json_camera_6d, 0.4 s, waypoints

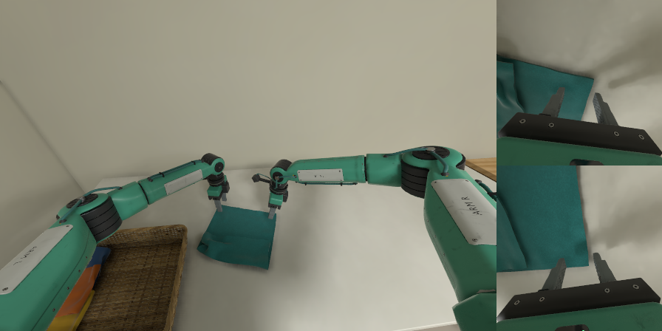R 98 190 760, -11 81 57, 18 -55 82, 51. L -116 169 793, 9 84 53, 19 -54 82, 54. Base. Head -5 36. Camera 646, 0 -81 -59
{"right": {"position": [0.098, 0.190, 0.760], "rotation": [-0.978, -0.195, 0.081, 0.177, -0.551, 0.816], "gripper": 0.051}, "left": {"position": [-0.116, 0.169, 0.793], "rotation": [-0.977, -0.026, 0.213, 0.193, -0.542, 0.818], "gripper": 0.054}, "base": [0.000, 0.000, 0.000], "head": [-0.088, 0.629]}

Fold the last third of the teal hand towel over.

{"right": {"position": [0.098, 0.195, 0.760], "rotation": [-0.971, -0.214, 0.110, 0.211, -0.539, 0.816], "gripper": 0.051}, "left": {"position": [-0.116, 0.167, 0.801], "rotation": [-0.971, -0.053, 0.235, 0.226, -0.535, 0.814], "gripper": 0.054}, "base": [0.000, 0.000, 0.000], "head": [-0.086, 0.630]}
